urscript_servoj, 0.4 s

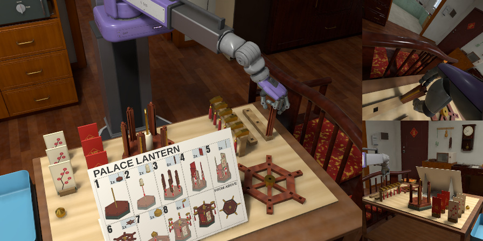R joints -20 86 225 17 -53 -30, 783 329 957, 0 0 -100, 73 69 0, 38, tips 15 21 122, 23 74 123, 6 74 123, -8 31 78, -18 32 70. Torso joints 703. Base. Camera 1677 -376 1803, -72 28 -64, 37 93 -1
servoj([-0.3482, 1.5079, 0.225, 0.3047, -0.9263, -0.5171])
rq_move(150)
set_thumb([0.015, 0.021, 0.122])
set_index([0.023, 0.074, 0.123])
set_middle([0.006, 0.074, 0.123])
set_ring([-0.008, 0.031, 0.078])
set_little([-0.018, 0.032, 0.070])
set_torso([0.703])
set_base([0.000, 0.000, 0.0000])

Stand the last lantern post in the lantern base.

servoj([-0.3486, 1.4881, 0.226, 0.3094, -0.9057, -0.5235])
rq_move(149)
set_index([0.023, 0.075, 0.123])
set_ring([-0.009, 0.031, 0.077])
set_little([-0.017, 0.032, 0.071])
